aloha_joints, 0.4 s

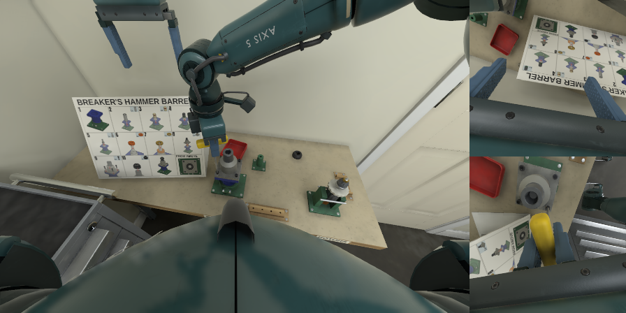R joints 125 -2 -121 92 -52 63 149, 398 57 229, 1 0 -100, -96 -28 -1, 17. L joints 130 30 -113 77 -57 97 -138, 499 185 407, 0 0 -100, 0 100 0, 110. Torso joints 400. Base. Head 0 50. Camera 106 1 544, 64 0 -77, 0 -100 0
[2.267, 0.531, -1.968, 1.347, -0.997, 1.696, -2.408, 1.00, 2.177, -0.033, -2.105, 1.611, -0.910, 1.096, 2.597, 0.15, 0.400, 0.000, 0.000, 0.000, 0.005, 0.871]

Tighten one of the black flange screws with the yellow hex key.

[2.267, 0.531, -1.968, 1.348, -0.997, 1.696, -2.408, 1.00, 2.095, 0.011, -1.999, 1.603, -1.031, 1.200, 1.966, 0.00, 0.400, 0.000, 0.000, 0.000, 0.004, 0.869]
